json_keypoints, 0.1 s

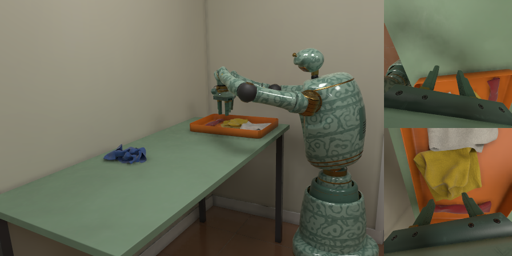R 672 -77 111, 9 1 -100, -25 97 -2, 65. L 553 262 162, -1 0 -100, 94 -35 0, 43. Base. Camera -280 1934 548, 51 -82 -24, -85 -52 -5
{"right": {"points": [660.8, -78.2, 230.3, 682.9, -118.5, 111.5, 661.2, -36.1, 110.1]}, "left": {"points": [553.9, 262.8, 281.8, 582.7, 251.4, 161.6, 523.6, 273.3, 161.9]}, "base": [0.0, 0.0, 0.000]}

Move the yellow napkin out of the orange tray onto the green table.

{"right": {"points": [666.7, -61.3, 208.5, 686.7, -93.6, 89.7, 669.2, -27.3, 88.5]}, "left": {"points": [554.0, 263.3, 281.4, 582.8, 251.8, 161.3, 523.7, 273.7, 161.6]}}
